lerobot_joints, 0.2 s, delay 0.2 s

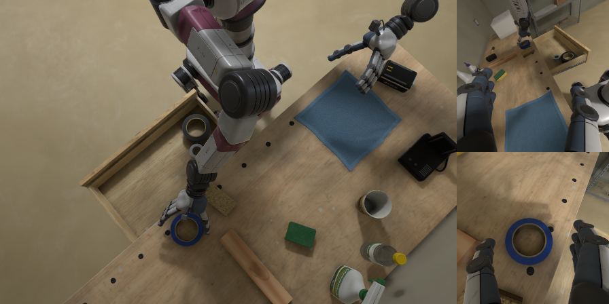R joints 109 5 -35 105 13 22 123, 467 -616 237, 30 -65 -70, -85 -52 12, 126, tips 0 -76 145, 23 74 146, 0 74 146, -23 74 147. L joints 125 40 36 111 20 -35 -52, 462 48 435, -5 -89 -46, -87 26 -42, 126, tips 0 76 145, 23 -74 147, 0 -74 147, -23 -74 147. Torso joints 318. Camera 554 -487 1306, -16 13 -98, 66 75 -1
{"right_j1.pos": 108.5, "right_j2.pos": 5.2, "right_j3.pos": -35.1, "right_j4.pos": 104.9, "right_j5.pos": 13.4, "right_j6.pos": 22.4, "right_j7.pos": 122.9, "right_grip.pos": 100, "right_thumb_x.pos": 0.0, "right_thumb_y.pos": -75.7, "right_thumb_z.pos": 144.6, "right_index_x.pos": 23.0, "right_index_y.pos": 74.3, "right_index_z.pos": 146.4, "right_middle_x.pos": 0.0, "right_middle_y.pos": 74.2, "right_middle_z.pos": 146.4, "right_ring_x.pos": -23.0, "right_ring_y.pos": 74.0, "right_ring_z.pos": 146.6, "left_j1.pos": 124.9, "left_j2.pos": 39.5, "left_j3.pos": 35.6, "left_j4.pos": 110.8, "left_j5.pos": 19.8, "left_j6.pos": -35.3, "left_j7.pos": -51.7, "left_grip.pos": 100, "left_thumb_x.pos": 0.0, "left_thumb_y.pos": 75.8, "left_thumb_z.pos": 144.9, "left_index_x.pos": 23.0, "left_index_y.pos": -74.1, "left_index_z.pos": 146.5, "left_middle_x.pos": 0.0, "left_middle_y.pos": -74.1, "left_middle_z.pos": 146.5, "left_ring_x.pos": -23.0, "left_ring_y.pos": -74.1, "left_ring_z.pos": 146.5, "t1.pos": 318.5}

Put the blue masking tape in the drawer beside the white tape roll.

{"right_j1.pos": 104.0, "right_j2.pos": 5.5, "right_j3.pos": -35.4, "right_j4.pos": 99.0, "right_j5.pos": 16.5, "right_j6.pos": 19.5, "right_j7.pos": 123.1, "right_grip.pos": 100, "right_thumb_x.pos": 0.0, "right_thumb_y.pos": -75.9, "right_thumb_z.pos": 144.8, "right_index_x.pos": 23.0, "right_index_y.pos": 73.5, "right_index_z.pos": 146.4, "right_middle_x.pos": 0.0, "right_middle_y.pos": 73.9, "right_middle_z.pos": 146.3, "right_ring_x.pos": -23.0, "right_ring_y.pos": 73.9, "right_ring_z.pos": 146.7, "left_j1.pos": 124.9, "left_j2.pos": 39.6, "left_j3.pos": 35.6, "left_j4.pos": 110.9, "left_j5.pos": 19.8, "left_j6.pos": -35.3, "left_j7.pos": -51.7, "left_grip.pos": 100, "left_thumb_x.pos": 0.0, "left_thumb_y.pos": 75.8, "left_thumb_z.pos": 144.9, "left_index_x.pos": 23.0, "left_index_y.pos": -74.1, "left_index_z.pos": 146.5, "left_middle_x.pos": 0.0, "left_middle_y.pos": -74.1, "left_middle_z.pos": 146.5, "left_ring_x.pos": -23.0, "left_ring_y.pos": -74.1, "left_ring_z.pos": 146.5, "t1.pos": 318.5}
